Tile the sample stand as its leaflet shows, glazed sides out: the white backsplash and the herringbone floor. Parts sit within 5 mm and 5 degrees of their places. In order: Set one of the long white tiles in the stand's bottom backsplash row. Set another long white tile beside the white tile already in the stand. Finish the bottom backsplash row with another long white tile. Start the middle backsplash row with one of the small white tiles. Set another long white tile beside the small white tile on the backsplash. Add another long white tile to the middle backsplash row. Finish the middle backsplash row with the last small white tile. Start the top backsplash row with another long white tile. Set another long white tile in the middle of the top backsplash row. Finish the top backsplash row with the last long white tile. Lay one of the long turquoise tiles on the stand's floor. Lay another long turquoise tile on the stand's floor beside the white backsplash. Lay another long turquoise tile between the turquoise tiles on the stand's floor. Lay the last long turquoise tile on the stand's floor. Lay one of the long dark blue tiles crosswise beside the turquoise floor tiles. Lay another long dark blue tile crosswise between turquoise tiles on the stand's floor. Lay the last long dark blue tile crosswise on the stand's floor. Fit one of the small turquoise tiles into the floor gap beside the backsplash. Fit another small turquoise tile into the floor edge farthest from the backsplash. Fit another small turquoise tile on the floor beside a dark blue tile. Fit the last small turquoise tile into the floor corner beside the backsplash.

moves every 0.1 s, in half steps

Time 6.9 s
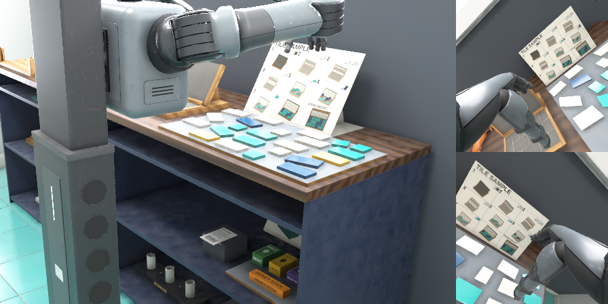C518 R554559663500600499577501563096t517487622i529606624m506607625r482607621e551525561 L461558715499600500423499437096t517513622i529394623m506393625r482393621e373564680

hold
hold
Lr501511502
Lr504542495
Lr505563468
Lr503550450
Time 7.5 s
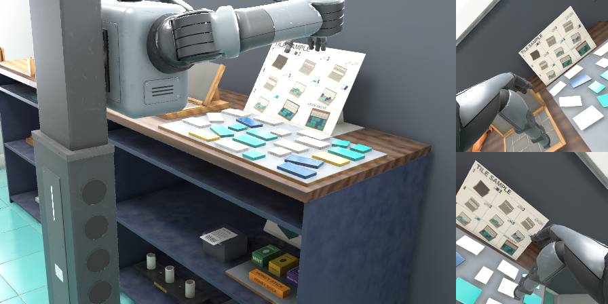C518 R554559663500600499577501563096t517487622i529606624m506607625r482607621e551525561 L461558715499600500423499437096t517513622i529394623m506393625r486438613e373564680

Lr501523457
hold
Lr500501493
Lr500499495
R502500486 Lt500494502i499506501m500506500
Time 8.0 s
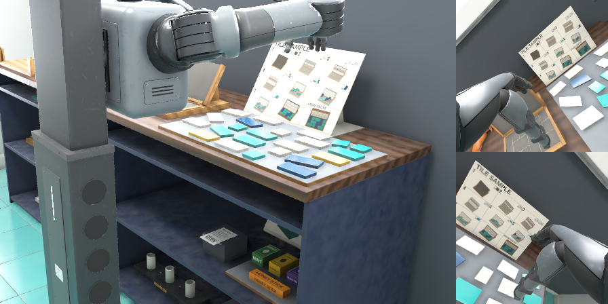C518 R554559663500600499577501563096t517487622i529606623m506607625r482607621e551525561 L461558715499600500423499437096t517513622i529394624m506393625r487460568e373564680

R505500466 Lt500489502i499511501m500512500
R514498439 Lt500488501i499511500m500512500
R518498414 Lt500488500i499512500m500512500
R520500398 Lt500490500i499511500m500512500
R521500392 Lt500495500i499506500m500505500
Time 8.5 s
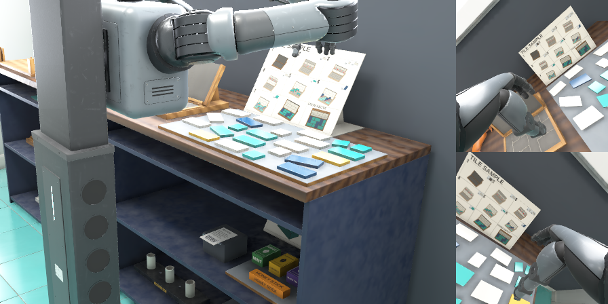C518 R559559643500600500577500563096t517487622i529606623m506607625r482607621e554525542 L461558715499600500423499437065t517495624i527414625m506413625r487460567e373564680

R521498392 Lt500494500i500504500m500505500
R521500390 Lm500501500
R521500392 Lt500490499i500504500m500504499r500500498
R521500390 Lt499500500i500501500m500501500r500499500
R521498390 Lt500501500i500499500r500500501
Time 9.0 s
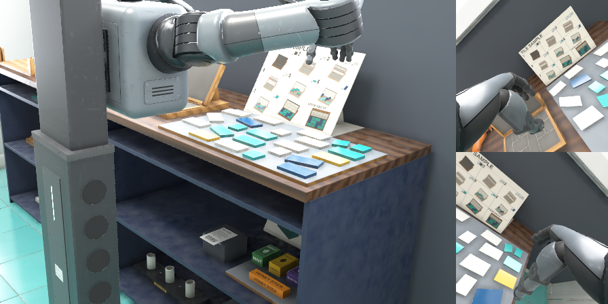C518 R564559613500600500577500563096t517487622i529606623m506607625r482607621e549523511 L461558715499600500423499437056t517489624i527417625m506416624r487459566e373564680

R522498392 Lr500500501
R522500394498500499500 Lt500501500i500499500
R521500392
R521500392
R521500390
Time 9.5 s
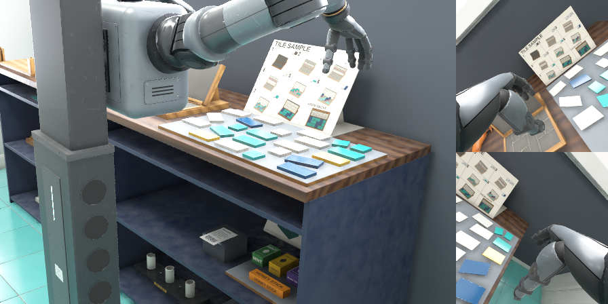C518 R570559586500600499577500564096t517487622i529606623m506607625r482607621e525513485 L461558715499600500423499437058t517490624i527416625m506416625r487460567e373564680

R522498394e396460453
R523498397e407476464
R519500417
R511502446
R508500464e485526483
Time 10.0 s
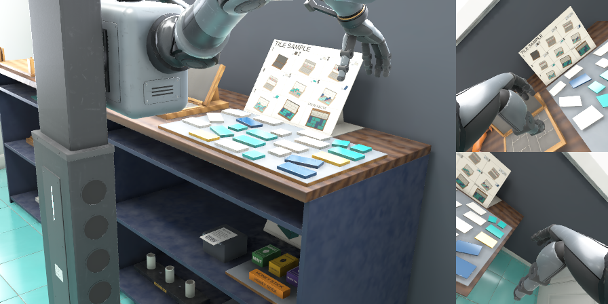C518 R574559562500600500577500563096t517487622i529606623m506607625r482607621e503506476 L461558715499600500423499437058t517490624i527416625m506416625r487460567e373564680

R506500474e505552478
R503500488e510538487
hold
hold
hold
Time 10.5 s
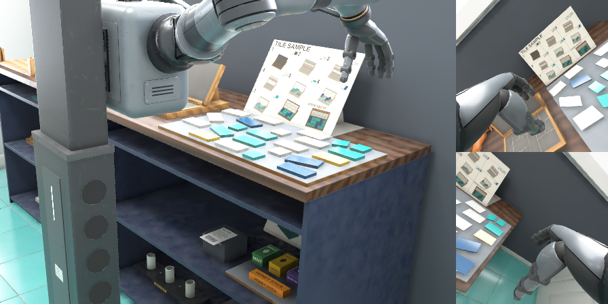C518 R575559559500600500577500563096t517487622i529606623m506607625r482607621e504513473 L461558715499600500423499437058t517490624i527416625m506416625r487460567e373564680

hold
hold
R501494498 L501494498
R501480498e502482501 L500480500e500482500
R500466500e502464501 L500466500e500466500
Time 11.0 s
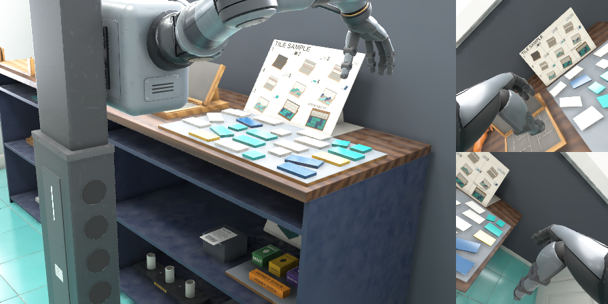C518 R575555559500600500577500563096t517487622i529606623m506607625r482607621e504512473 L461555715499600500423499437058t517490624i527416625m506416625r487460567e373562680

R499462502e502456501 L498462499e498460499
R498470499e502466501 L498470499e498470499
R500484500e500482500 L500482500e500482500
hold
hold
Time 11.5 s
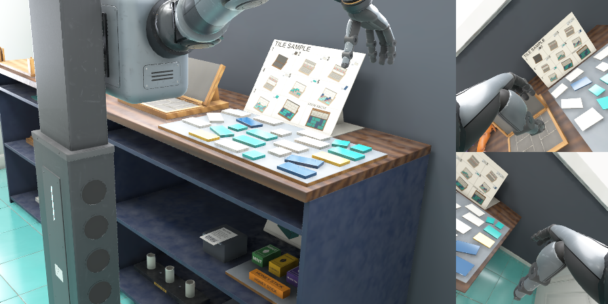C518 R575551559500600500577500563096t517487622i529606623m506607625r482607621e504505473 L461550715499600500423499437058t517490624i527416625m506416625r487460567e373556679

R500498500
hold
hold
B500500497
B500500491
B500500481
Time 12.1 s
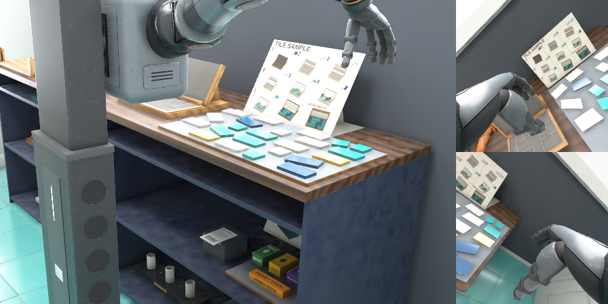C518 R575550558500600500578500563096t517487622i529606623m506607625r482607621e503505472 L462550715499600500422499437058t517490624i527416625m506416625r487460567e374556680

B500500472
R502500496 L503500499 B500500465
B500500459
R499500497 B500500451
L501498498 B500500445
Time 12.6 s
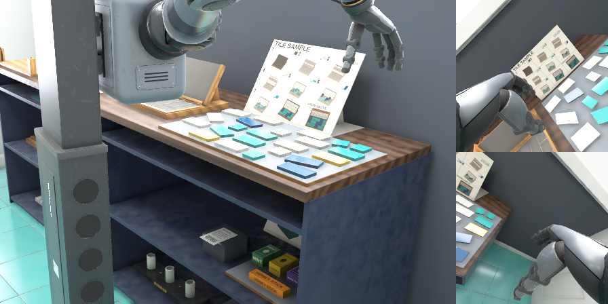C518 R573550541500600500585500553096t517487622i529606623m506607625r482607621e489505463 L480550710499600500415499447058t517490624i527416625m506416625r487460567e390556687

B500500439
L501500498 B500500434
R501500498 B500500430
B500500426
B500500422
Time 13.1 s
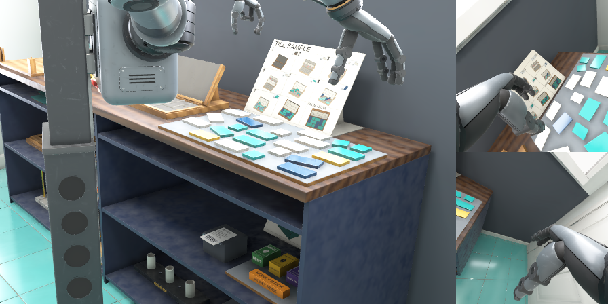C518 R561550503500600500596500528096t517487622i529606623m506607625r482607621e461505452 L517550691499600500404499472058t517490624i527416625m506416625r487460567e422556693

R498500499 B500500420
L501498498 B500500417
B500500416
B500500417
B500500417
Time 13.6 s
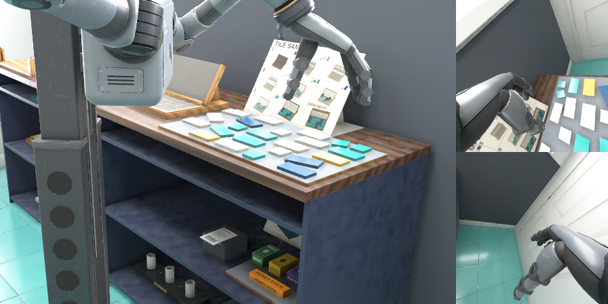C518 R535550466500600500600500497096t517487622i529606623m506607625r482607621e425505448 L551550659499600500400499503058t517490624i527416625m506416625r487460567e461555690

B500500418
B500500420
B500500424
B500500427
L499500502 B500500431
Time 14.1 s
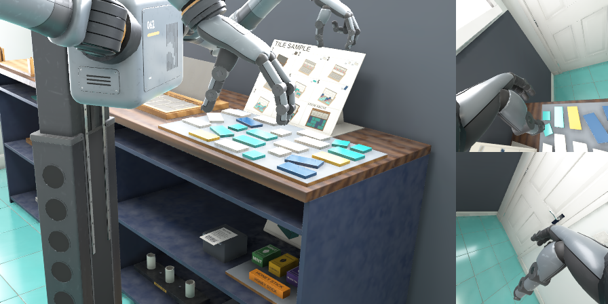C518 R502550440500600500595500469096t517487622i529606623m506607625r482607621e391505455 L573550620499600501405499532058t517490624i527416625m506416625r487460567e496555676

B500500437
B500500444
L499500502 B500500451
B500500456
R502500501 B500500464
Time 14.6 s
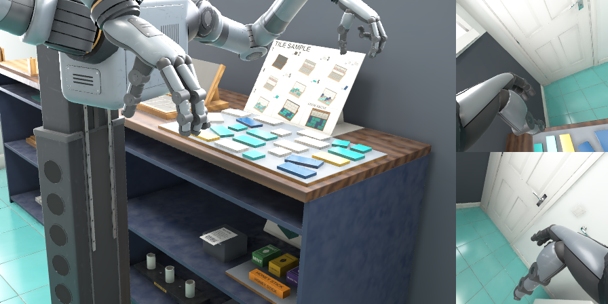C518 R474550429500600500586500449096t517487622i529606623m506607625r482607621e368505466 L581550589499600501414499551058t517490624i527416625m506416625r487460567e517555660

B500500471
L501500503 B500500479
R502498501 B500500487
L500500504 B499500495
B490500500
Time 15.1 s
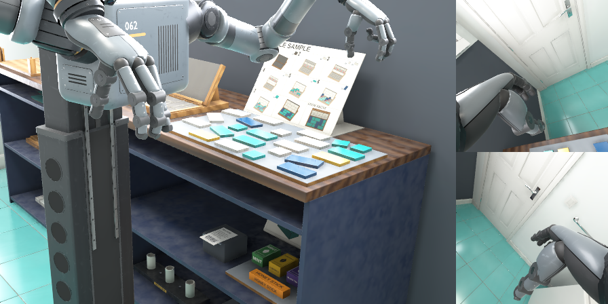C518 R464550426500600500582500443096t517487622i529606623m506607625r482607621e361505471 L582550579499600501418499557058t517490624i527416625m506416625r487460567e523556654

R501500503 B475500501
B461500501
B454500500
B455500500
B465500499
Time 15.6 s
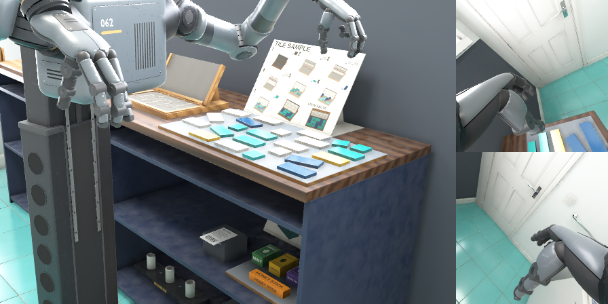C518 R447550438500600500583500444096t517487622i529606623m506607625r482607621e346505482 L565549591500600500418500557058t517490624i527416625m506416625r487460567e507556665

B482500500
R515506491501500503500 L513508490 B496500503
L513508490 B502500512
B502500523
B500500535
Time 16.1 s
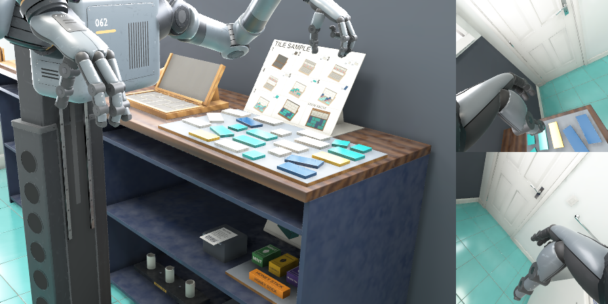C518 R448551440499600500584501445096t517487622i529606623m506607625r482607621e345505482 L563550595499600501416499555058t517490624i527416625m506416625r487460567e501556670

L494496510 B499500544
R498498506 B500500553
B500500560
R508502497 B500500566
B500500572
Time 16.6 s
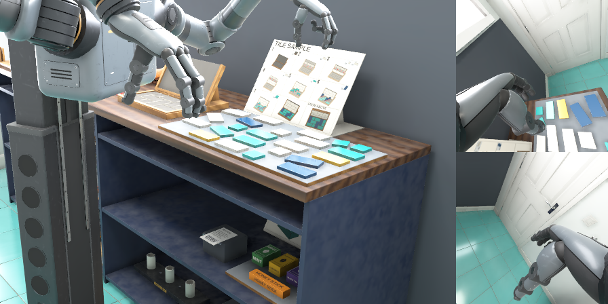C518 R477551451499600500593501464096t517487622i529606623m506607625r482607621e367505470 L555550628499600501407499536058t517490624i527416625m506416625r487460567e480556687

L497498503 B500500577
B500500579
B500500580
L500500500 B500500581
B500500579
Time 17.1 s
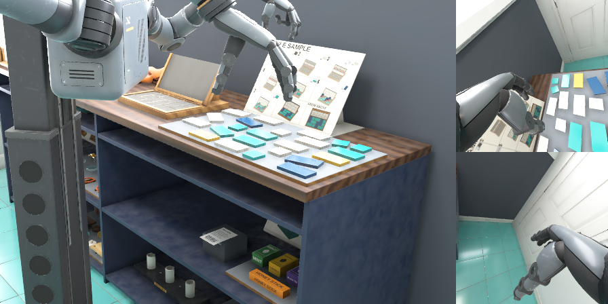C518 R508550474499600499600501490096t517487622i529606623m506607625r482607621e401505462 L537550665499600500400499510058t517490624i527416625m506416625r487460567e446556702

R499500502 B500500574
B500500569
B500500564
L501500498 B500500556
R499500497 B500500547
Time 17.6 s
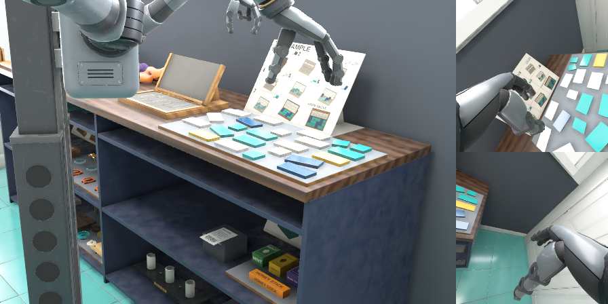C518 R533550503499600499599501517096t517487622i529606623m506607625r482607621e431505463 L510550695499600500401499483058t517490624i527416625m506416625r487460567e414556707

B500500538
R499500497 B500500528
L501500498 B500500518
L502500496 B500500508
R500500496
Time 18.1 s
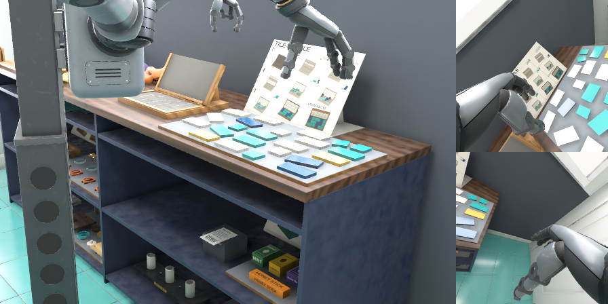C518 R541550518500600499596501528096t517487622i529606623m506607625r482607621e442505466 L496550706499600500404499472058t517490624i527416625m506416625r487460567e402556707

hold
hold
L500500500
hold
hold
L511516500t500499500i500501500m500501500
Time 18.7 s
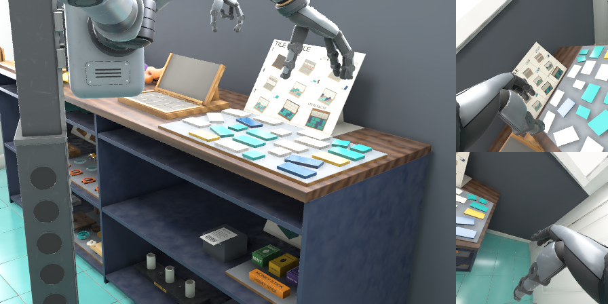C518 R541550517500600499596501528096t517487622i529606623m506607625r482607621e442505466 L497550705499600500404499472058t517490624i527416625m506416625r487460567e402556707

L523536503
L535560504m500501500
L547578506
L553588507
L553590507
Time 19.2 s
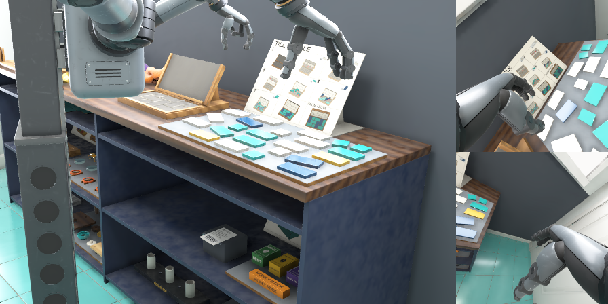C518 R541550517500600499596501528096t517487622i529606623m506607625r482607621e442505466 L507567706499600500404499472056t517489624i527417625m506416625r487460567e403558706

L556590506501496498500
L556588506501490498500
L554590505501478498500
L554588505501468498500
L554588505501464498500
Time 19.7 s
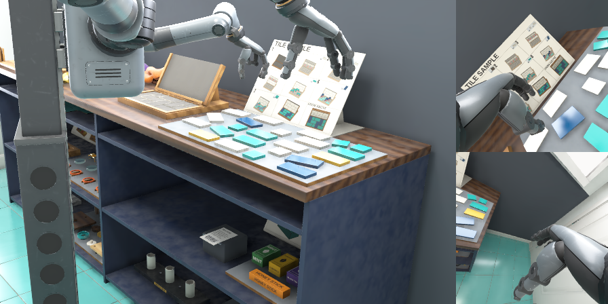C518 R541550517500600499596501528096t517487622i529606623m506607625r482607621e442505466 L522592708498600500409499458056t517489624i527417625m506417625r487460567e412566704

L554588505501464498500
L550586505501464498500
L545580506502468496500
L532566502502478496500
L517550501
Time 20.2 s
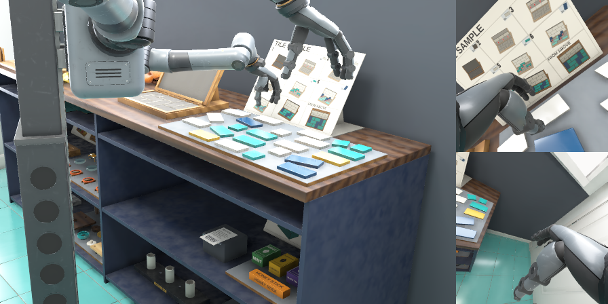C518 R541550517500600499596501528096t517487622i529606623m506607625r482607621e442505466 L533612709499600500424500435056t517489624i527417625m506417625r487460567e425576696

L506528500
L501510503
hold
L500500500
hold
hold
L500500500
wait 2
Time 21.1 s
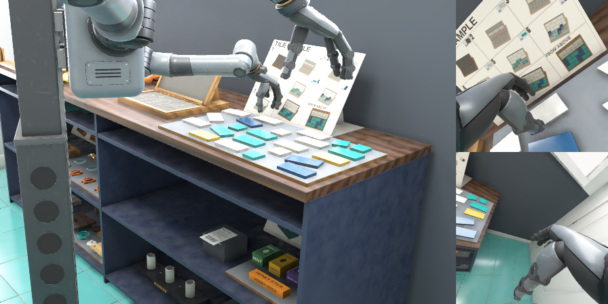C518 R541550517500600499596501528096t517487622i529606623m506607625r482607621e442505466 L535618710500600501426501433056t517489624i527417625m506417625r487460567e426578695

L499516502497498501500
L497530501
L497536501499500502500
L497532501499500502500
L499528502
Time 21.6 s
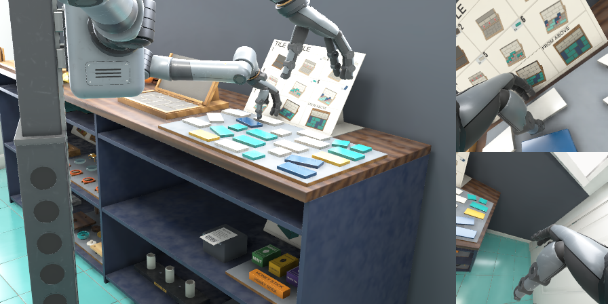C518 R541550517500600499596501528096t517487622i529606623m506607625r482607621e442505466 L534624710499600499426499433056t517489624i527417625m506417625r487460567e426579694

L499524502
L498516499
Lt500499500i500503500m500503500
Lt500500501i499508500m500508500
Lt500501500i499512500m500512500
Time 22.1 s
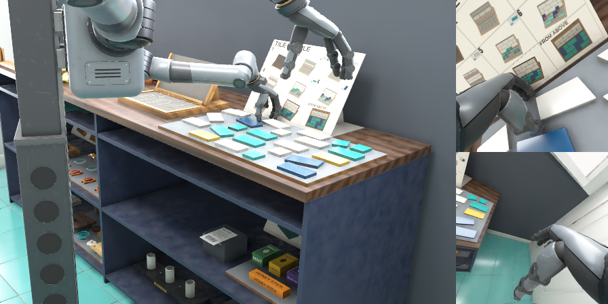C518 R541550517500600499596501528096t517487622i529606623m506607625r482607621e442505466 L534627710499600499426499433054t517490624i527420625m506419624r487460567e426580693

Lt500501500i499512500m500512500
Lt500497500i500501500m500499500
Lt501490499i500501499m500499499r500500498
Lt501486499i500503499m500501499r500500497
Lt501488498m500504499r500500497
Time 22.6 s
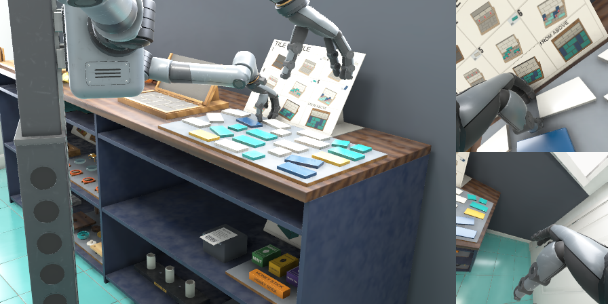C518 R541550517500600499596501528096t517487622i529606623m506607625r482607621e442505466 L534627710499600499426499433040t517484623i526427624m506427624r487460565e425580693

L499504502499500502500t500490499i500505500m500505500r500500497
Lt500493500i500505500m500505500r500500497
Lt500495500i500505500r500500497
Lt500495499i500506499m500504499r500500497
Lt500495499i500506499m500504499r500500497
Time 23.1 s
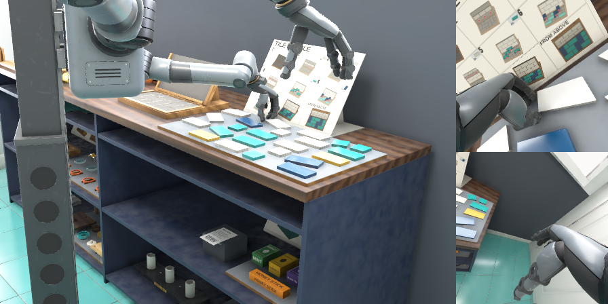C518 R541550517500600499596501528096t517487622i529606623m506607625r482607621e442505466 L534627710499600499426499433023t517473622i525432624m506433623r487459561e425580693

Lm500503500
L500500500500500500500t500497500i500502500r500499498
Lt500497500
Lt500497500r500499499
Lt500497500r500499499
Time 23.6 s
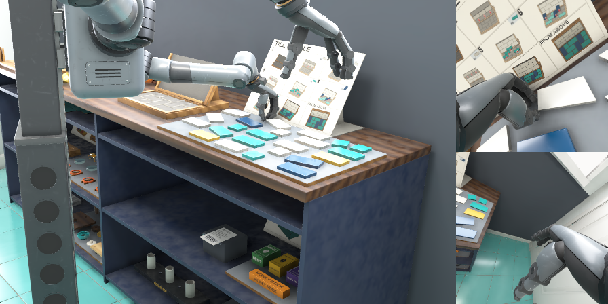C518 R541550517500600499596501528096t517487622i529606623m506607625r482607621e442505466 L534627710499600499426499433014t517467622i525437623m506437623r487458557e425580693

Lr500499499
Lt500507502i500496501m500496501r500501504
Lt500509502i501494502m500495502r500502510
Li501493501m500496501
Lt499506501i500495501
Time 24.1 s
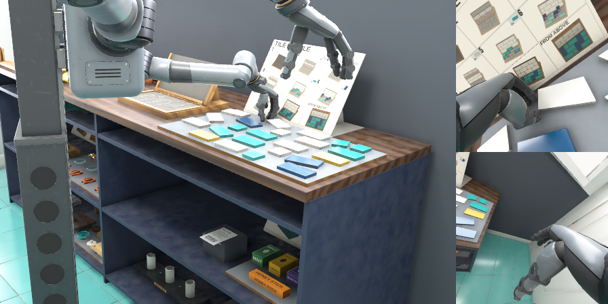C518 R541550517500600499596501528096t517487622i529606623m506607625r482607621e442505466 L534627710499600499426499433024t517473624i525433625m506433625r487460565e425580693

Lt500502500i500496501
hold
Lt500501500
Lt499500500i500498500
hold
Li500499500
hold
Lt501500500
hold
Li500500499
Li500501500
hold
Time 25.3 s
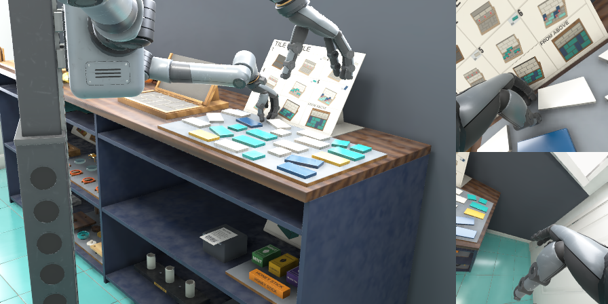C518 R541550517500600499596501528096t517487622i529606623m506607625r482607621e442505466 L534627710499600499426499433027t517475624i526431625m506432624r487460567e425580693

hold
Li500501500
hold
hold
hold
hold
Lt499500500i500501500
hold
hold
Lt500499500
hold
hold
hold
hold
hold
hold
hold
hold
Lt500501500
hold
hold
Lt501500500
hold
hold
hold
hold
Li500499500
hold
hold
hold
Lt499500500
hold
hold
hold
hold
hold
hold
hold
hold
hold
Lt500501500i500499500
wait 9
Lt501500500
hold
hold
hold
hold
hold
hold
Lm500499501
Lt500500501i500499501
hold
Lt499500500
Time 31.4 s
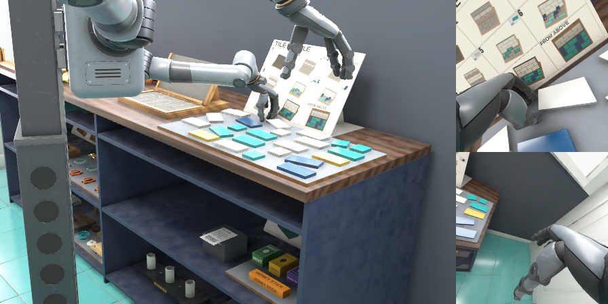C518 R541550517500600499596501528096t517487622i529606623m506607625r482607621e442505466 L534627710499600499426499433026t517475624i525432625m506432625r487460567e425580693

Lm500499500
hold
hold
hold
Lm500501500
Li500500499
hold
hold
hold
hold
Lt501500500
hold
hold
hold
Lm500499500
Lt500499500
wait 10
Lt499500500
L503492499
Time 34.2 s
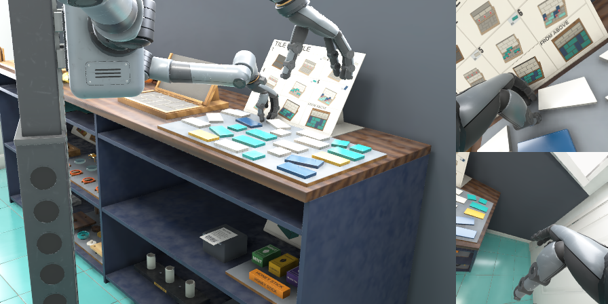C518 R541550517500600499596501528096t517487622i529606623m506607625r482607621e442505466 L534627710499600499426499433026t517474624i525432624m506432625r487460567e425580693

L504474495m500501500
L512462487500506500500t500506500i501494501m500495500
L521468476500518500500t501512500i501489501m500489500
L525478471500528500500t501514500i501487500m500486500
L524486473500534500500
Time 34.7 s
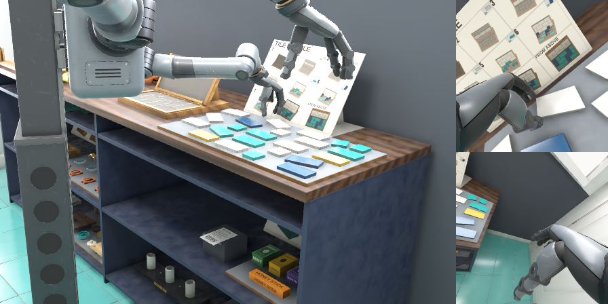C518 R541550517500600499596501528096t517487622i529606623m506607625r482607621e442505466 L538620705499600499419499442046t517484624i526422625m506422625r487460567e428578694

L521492476500534500500t500505500
L518494477500534500500i500498500
L515502480501530498500
L511514485499520497500
L508518490498510499500
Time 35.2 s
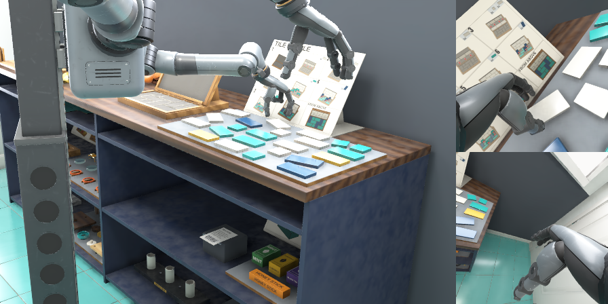C518 R541550517500600499596501528096t517487622i529606623m506607625r482607621e442505466 L543620700499600500406499467056t517489624i527417625m506417625r487460567e430576696

L504512495
hold
hold
hold
hold
L500502500
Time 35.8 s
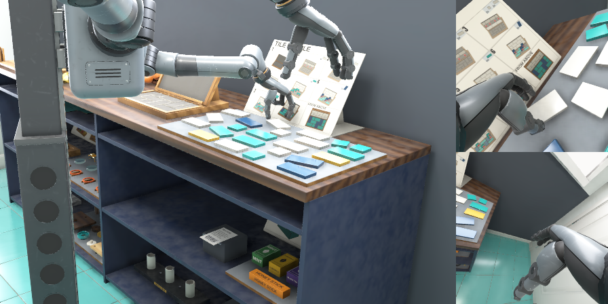C518 R541550517500600499596501528096t517487622i529606623m506607625r482607621e442505466 L543622699499600499405499468056t517489624i527417625m506417625r487460567e430576695

hold
hold
hold
L498510499502500501500
L496522498503500499500
L496528498503500499500
